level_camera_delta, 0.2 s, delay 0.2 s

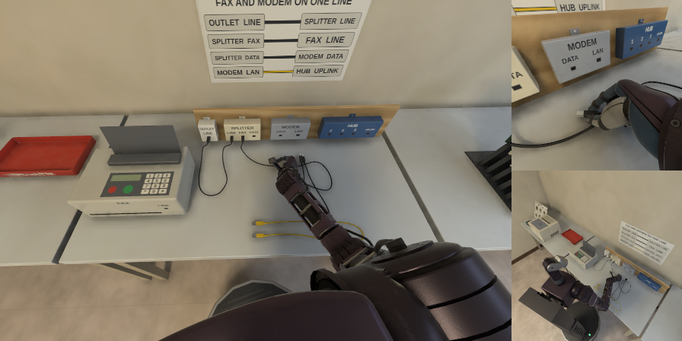R 88 644 485, -46 69 56, 78 0 63, 0, tips 13 31 105, 19 47 106, 5 37 60, -8 33 53, -18 33 48. Base. Head -19 55. Camera 655, 0 82 57, 100 0 0

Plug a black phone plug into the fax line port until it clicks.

R500500500t500510497i496491497m500500496r500500497l501500497 B500500500
